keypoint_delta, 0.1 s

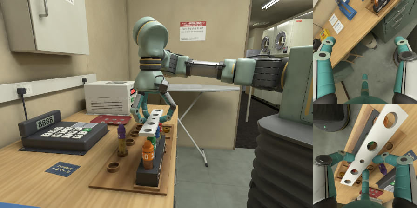R -18 165 466, -1 100 0, -99 -1 14, 41, tips 0 -33 133, 22 15 132, -21 14 132. L 263 43 70, -68 68 27, 41 4 91, 142, tips 0 82 147, 71 -41 147, -71 -41 147. Base. Camera 308, 0 23 97, 100 0 0

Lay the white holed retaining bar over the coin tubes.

R501509500483501503511500498t500508497i501495499m499495499 L500500500 B500500500
